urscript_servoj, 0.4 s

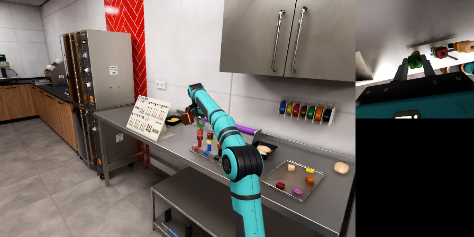R joints -71 18 59 -13 96 -121, 365 716 190, 24 4 -97, 17 -99 1, 34. Base. Camera -396 -180 602, 52 80 -31, 84 -55 1
servoj([-1.2324, 0.3082, 1.0339, -0.2207, 1.6761, -2.1146])
rq_move(176)
set_base([0.000, 0.000, 0.0000])

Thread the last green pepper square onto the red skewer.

servoj([-1.2321, 0.2923, 1.0978, -0.2175, 1.6279, -2.1041])
rq_move(191)
